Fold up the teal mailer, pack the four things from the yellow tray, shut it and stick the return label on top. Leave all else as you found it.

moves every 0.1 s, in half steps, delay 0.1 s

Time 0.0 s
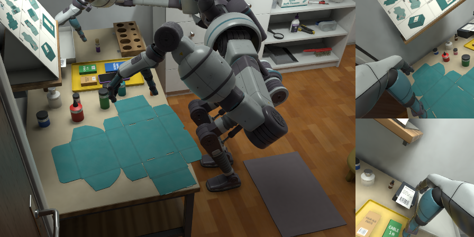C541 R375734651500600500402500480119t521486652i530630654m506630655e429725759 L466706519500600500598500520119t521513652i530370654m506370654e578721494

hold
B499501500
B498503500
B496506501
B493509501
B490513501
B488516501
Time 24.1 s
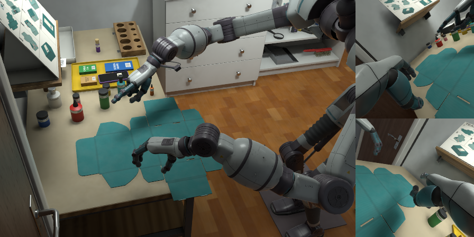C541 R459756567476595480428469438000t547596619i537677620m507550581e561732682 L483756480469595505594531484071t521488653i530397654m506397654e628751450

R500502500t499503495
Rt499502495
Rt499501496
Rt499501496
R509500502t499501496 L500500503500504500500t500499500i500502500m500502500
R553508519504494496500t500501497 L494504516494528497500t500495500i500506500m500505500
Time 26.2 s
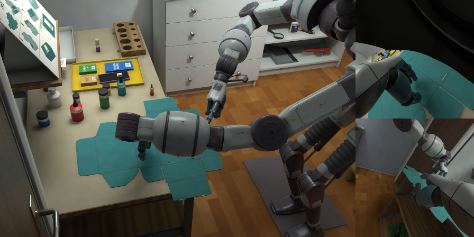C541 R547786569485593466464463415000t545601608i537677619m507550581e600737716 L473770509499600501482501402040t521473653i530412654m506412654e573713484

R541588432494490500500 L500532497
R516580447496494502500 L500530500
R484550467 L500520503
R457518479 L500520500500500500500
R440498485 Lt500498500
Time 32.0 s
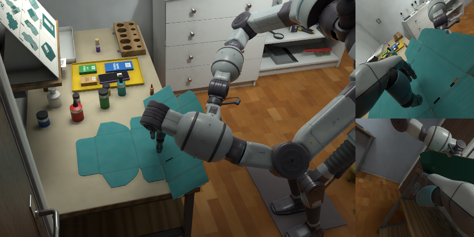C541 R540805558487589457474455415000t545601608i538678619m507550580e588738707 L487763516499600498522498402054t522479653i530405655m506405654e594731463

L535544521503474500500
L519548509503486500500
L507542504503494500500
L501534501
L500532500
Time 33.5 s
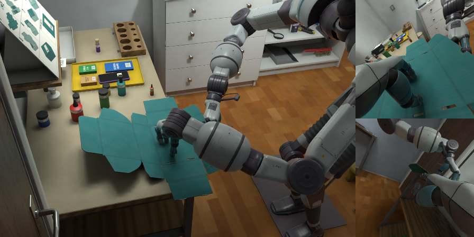C541 R539795560488592462475460412000t545601608i538678619m507550580e584731709 L496774521500600500543500410055t522480653i530405654m506405654e606743460

R449420494522500491500e438454476 Lt500497500i501498501
R437430488525500490500i498502497e429456462 Li501498501
R426444486531500490500i495506493
R424460485535502489500i492509489
R423474483538504486500i488511486
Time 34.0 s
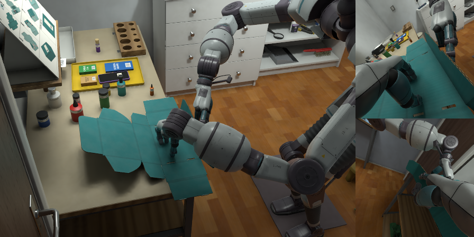C541 R527779559493598481474480406000t545601608i541674622m507550580e571723702 L496774521499600500543500410055t522480653i530405655m506405654e606743460

R433484484535504489500i487508489
R460494490521502492500i489501497 Li501498500
R494502500503502497500i497496505 Lt499497500
R526506510483504504500i505496506
R545506517475502507500i513499502
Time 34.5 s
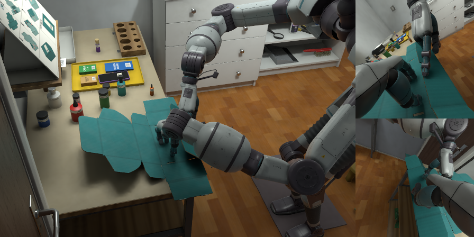C541 R517774558500600499473499404000t545601608i530682614m507550580e561720692 L496774521500600500543500410054t522479653i530405655m506405654e606742460

R549494518476500505500i514503495
R542476517483498504500i514503493e533486550 Li500498501
R532458516493496502500i508504493e516472536 Le506504497
R520454513i500505493e505470524
R509474508501498499500i493502497 Lt499496500
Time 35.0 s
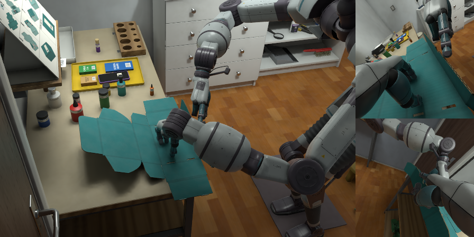C541 R528768562495599484475484405000t545601608i549682612m507550580e569717704 L496774521500600500543500410054t521480653i530405655m506405654e606742459

Ri491498504
Ri493497505 L500528500
R494502500
hold
L500520500t499500500i500495500m500497500
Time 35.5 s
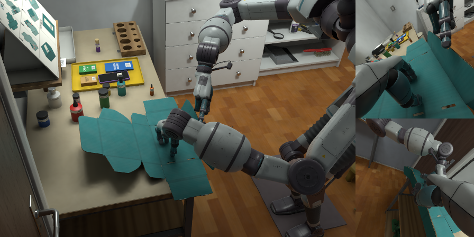C541 R529766563495599485476484404000t545601608i538680617m507550580e569716705 L496774521500600500543501410054t522479653i530405655m506405654e606742459

L500500497501500501500t499504500i500491500m500494500
L501474490506498503500t499510500i500486499m500491500
L500442476513498507500t499515500i500486499m500489500
R482492502507494498500e488504484 L503422462520494510500t500514500m500489500
R431472507525480496500e452502443 L504428452526484507500t501511500i500494500m500490500
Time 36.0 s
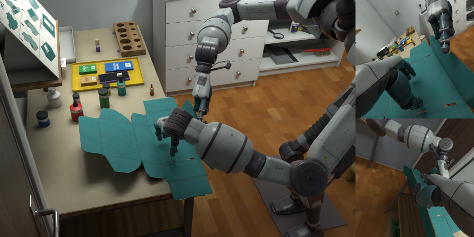C541 R527766563496599487477486404000t545601608i538680617m507550580e568716704 L496764517495600509545510411081t520492653i530389654m506392654e609741455

R386460506539468496500e417480407 L501446446530474503500
R368466501542462495500 L499472445531460493500
R374486495541464497500 L502494448531450485500
R388508492534468499500 L505502453530444482500
R408530491526472502500 L505502459529440480500
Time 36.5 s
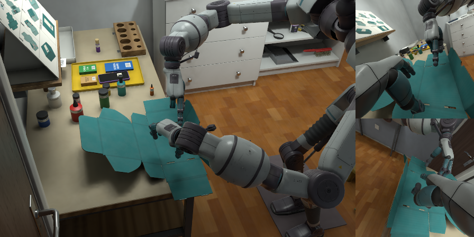C541 R497760565499598518507518402000t545601608i538680617m507550580e548710677 L496756505494594532575526439092t521498653i530386654m506386654e622746449

R432552491517480502500 L501504460529438480500
R456564492511486502500e482506448 L497502462529440480500
R474568495509492502500 L496504463530440479500
R487558499 L491500462530438479500
R496546507 L490498464527440479500
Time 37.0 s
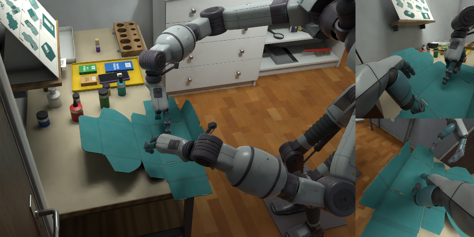C541 R485775564496596527518528406000t545601608i538680617m507550580e543713664 L495756495488584553598517495092t521498653i530386654m506386654e633752447

R498532514 L484494464527440479500
R497530519i500502497 L482494464527440479500
R496532516i500503495 L477498466527442479500
R498526511i500503496 L473506464526446481500
Ri501501498 L468520470523456483500
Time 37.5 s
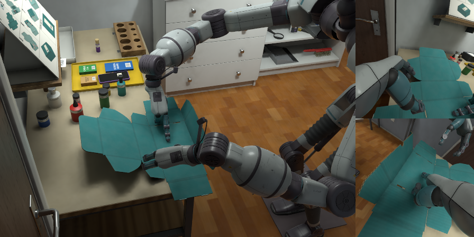C541 R485780567496597524518524405000t545601608i538686607m507550580e545716667 L489754486473572563588493547092t521498653i530386654m506386654e634757453

Ri501499502 L464536477516472488500
Ri501495508 L461552486514484491500
Ri500491513 L461562489511492494500
Ri500489516 L467558494508498497500
L481536497
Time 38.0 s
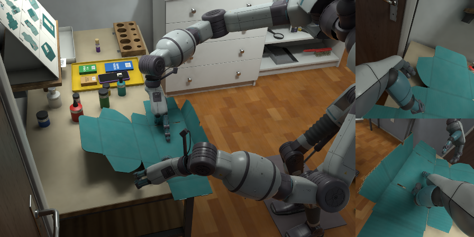C541 R485780567496597523518524405000t545601608i539686607m507550580e546716667 L481765482469566568580479557092t521498653i530386654m506386654e630760459

Ri500489515
Ri499489515
Ri498489515 L499500501500498500500
hold
Ri498489515
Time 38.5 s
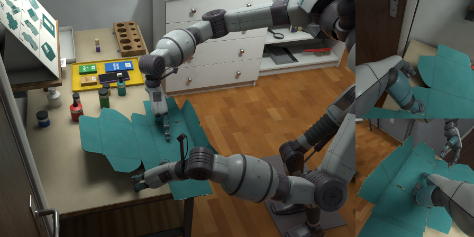C541 R485780566496597522518523404000t545601608i538684611m507550580e546716667 L479768482468566569579479557092t521498653i530386654m506386654e628761460

hold
hold
Ri499492511 L497504500
Ri500494508
Ri500496505
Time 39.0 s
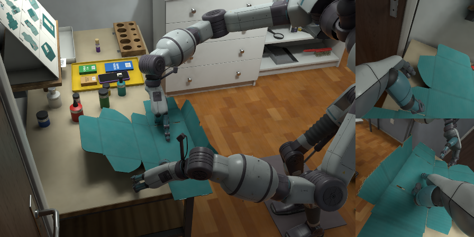C541 R485780566496597522518522404000t545601608i538683612m507550580e546716667 L479768482468566568579479557092t521498653i530386654m506386654e628761460

Ri500495506 L497502500
Ri500493510
Ri500488515 L497502500
Ri500488515 L482500505509494505500
Ri500488515 L459500512520488510500
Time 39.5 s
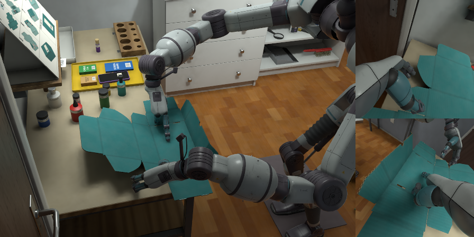C541 R485780566496597523518523404000t545601608i539685610m507550580e546716667 L479768482468565569579479557092t521498653i530386654m506386654e628761461

Ri500488515 L446502518526484513500
L446498521525484515500
Ri499488515 L474480522513494515500
L508458527498506514500e514504494
Ri498488515 L534450531485516516500
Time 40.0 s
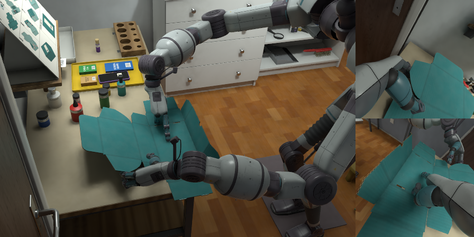C541 R485780566496597522518522404000t545601608i539684611m507550580e546716667 L469764487455548575577478560092t521498653i530386654m506386654e624765470

Ri497488515 L546460542478522518500
Ri497488514 L552482553475528524500
Ri497488514 L556500557476532529500i500501501
Ri498488514 L562522554479532535500
Ri499487514 L564536543480530542500
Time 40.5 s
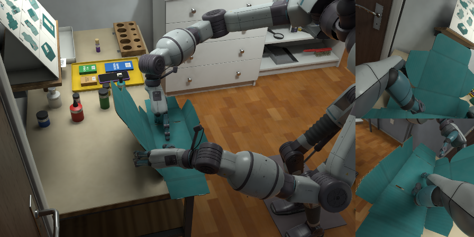C541 R485779566496598521518522404000t545601608i537681615m507550580e546716667 L483758499460555574590507543092t521498653i530385654m506386654e635766464

L565550530479524546500
Ri500487514 L557554520476518546500i501501500
L537552510483508530500
Ri501487514 L513544504493502513500
L500538503
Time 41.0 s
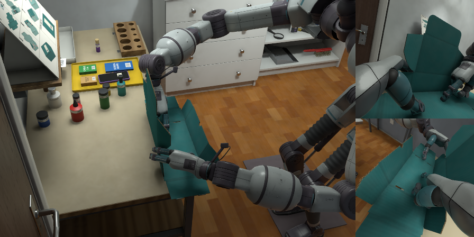C541 R485779566496598521518521404000t545601608i538680616m507550580e546716668 L496769504453554570587543525092t522498653i530385655m506386654e655770459

Ri501487514 L497542503
Ri501487514 L497540503t495503499i499503500
Lt490506499i499504500
Ri502487514 Lt486508499
Lt484510499i499504501
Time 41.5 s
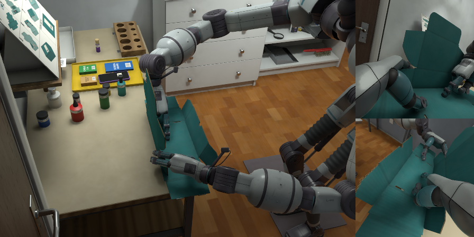C541 R485779566496598521517522404000t545601608i538680616m507550580e546716667 L497772503454553572587542524086t532492654i530385654m506386654e655770459

Lt482511498
Lt479513498
R499510504514500502500i501487514 Lt478513497
R501494501 Lt476514497
R499476510513502504500i500487513 Lt474515496
R495460523 L498528509t473515495
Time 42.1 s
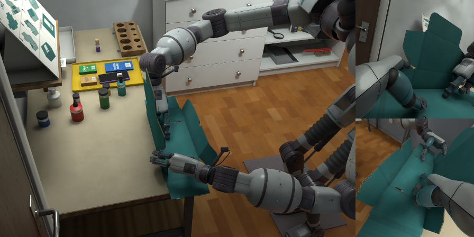C541 R486776567496597524516524404000t545601608i539672626m507550580e545715668 L496771503454552572587541525087t530493654i529386655m506386654e655770459

R489446547507502501500i498498502e498462531 Lt471516495
R484436570i499507493e505458548 Lt470516494
R477444596506502500500i499509491e512460560 Lt469517493
R472460610508504500500i500507492e518466560 Lt468517492
R467474619511506500500i500504496e518470554 Lt467518492i501501500
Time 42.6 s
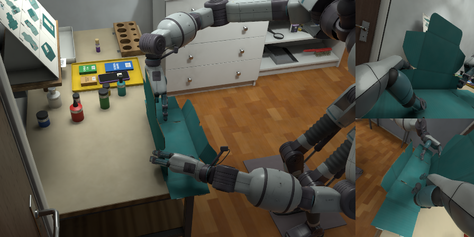C541 R483763584495596528514528405000t545601608i537674622m507550580e547707678 L496771504455552572588541526087t527494654i529387655m506386654e655770460

R463480623514506499500e519468553 Lt474517494i501500500
R450490604514502499500 Lt490504499i501501500m500501500
R431498578513498501500 Lt494499500i500504500m500503500
R412512533508492500500 Lt494498500
R396522494504488501500 Lt492500500i500505500m500503500
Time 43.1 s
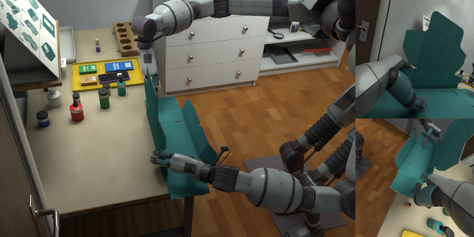C541 R470759611495593537512538408000t545601608i537677620m507550580e550701687 L497772504455553572588541525083t531491654i530387655m506388654e655770459

R412532463500488500500 Lm500502500
R445536447497492500500 Lt490504499i500502500
R494534448e490510466 Lt489505499
R534530460496500502500e509514511
R563524479492504500500e526518551 Lt488506500i499501501m500499500
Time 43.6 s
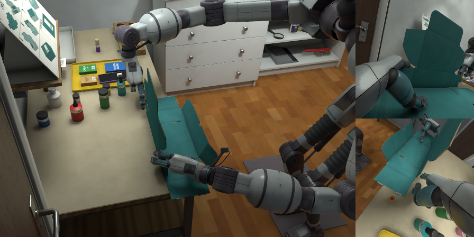C541 R458766602493593536519536409000t545601608i537677620m507550580e542703669 L497772504455553572587542524080t533490653i530388654m506390654e656770459

R576520491487506499500
R576520486486506498500i501500499
R568522467483504495500i503501498
R557518450486508495500i505502497 Li500501500
R548514439491514498500i506503496 Lt489507500
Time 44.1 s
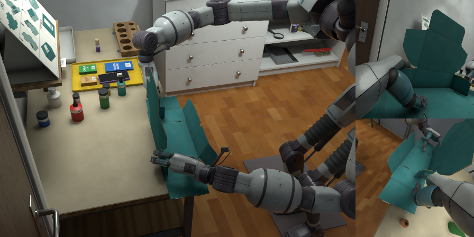C541 R478771594496597524513524404000t545601608i538676620m507550580e551709684 L497772504454553572587542524081t533490654i530388655m506389654e656770460

R541508432496528499500i504504496
R538504432496540499500i501504496e501506499
R525502452499532499500i496502498
R511502483499514499500i492499501
R507504525497504500500i490501499
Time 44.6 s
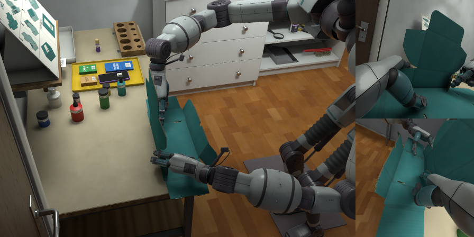C541 R486771581502597523490523403000t545601608i540680616m507550580e551711683 L497772504455553572587542524081t533490654i530387655m506389654e655770460

R515502563497502500500i490499500
R528500588496506499500i495498501 Lt488507499
R536498593494512500500i502499501
R552498597497522500500i506498502
R571498600497530500500i506499502e585462611
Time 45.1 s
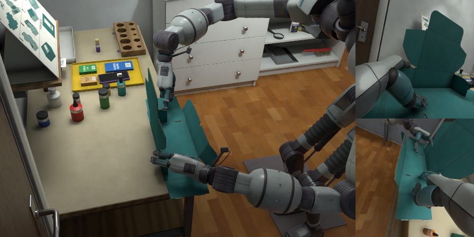C541 R493770599502598520483520403000t545601608i532679617m507550580e561709699 L496772504455553572587542524081t533490654i530387655m506389654e655770460

R590506594494534500500i504499502e600450616
R607516582492536500500
R619532563489532503500
R623544543485526505500
R593540496485518505500
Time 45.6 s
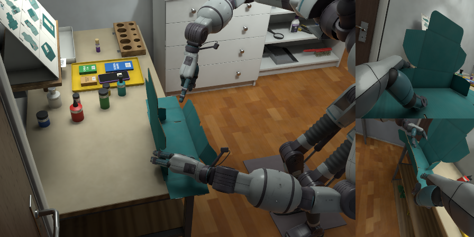C541 R524776620504599510453511413000t545601608i537678619m507550580e593695731 L497772504454553572587542524081t533490654i530387655m506389654e655771460

R547526449489510503500
R512516443
R499508472
hold
hold
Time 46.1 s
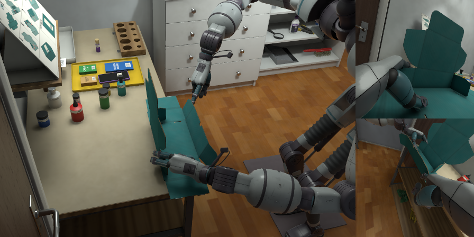C541 R531779612503600505449506414000t545601608i537677620m507550580e593698730 L496772504454553572587542524082t534490653i530387655m506389654e655771460

hold
hold
R457498490501490499500
R417492481504480498500e448524463
R393482472506466497500
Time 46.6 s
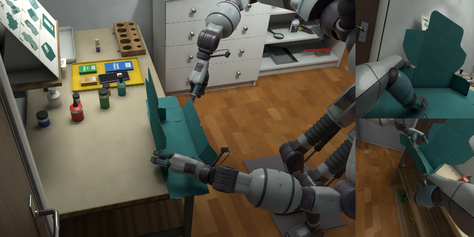C541 R526778611503600506453506412000t545601608i537677620m507550580e592699729 L497772504454553571587542525081t533489653i530387655m506389654e655771460

R388474468508456497500i500500499
R393470453511448497500i500503496
R404470436514442497500i499504494
R429474421514442499500i498505493e398518384
R451480414513444501500
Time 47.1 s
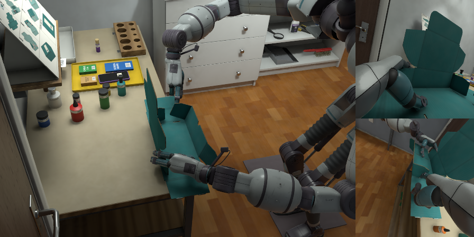C541 R498771598500599516501516401000t545601608i537678617m507550580e563708702 L496772504454553571587542525082t534490653i530387655m506389654e656771460

R478488415513448501500i499502497
R497498424510454501500i500499502
R502502453506472503500i502495507
R498502487i504495507
R490498534500512500500i505495507
